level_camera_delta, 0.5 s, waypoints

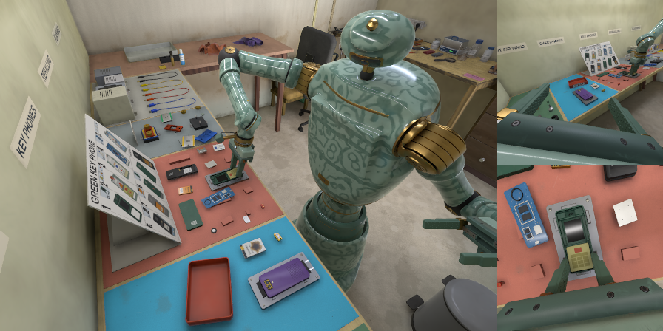R -49 645 701, -22 97 -11, -44 0 90, 42. L 414 466 289, -100 7 6, 8 40 91, 110. Base. Camera 675, 0 66 75, 100 0 0

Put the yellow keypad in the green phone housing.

R500500500500500500505 L500500500 B500500500
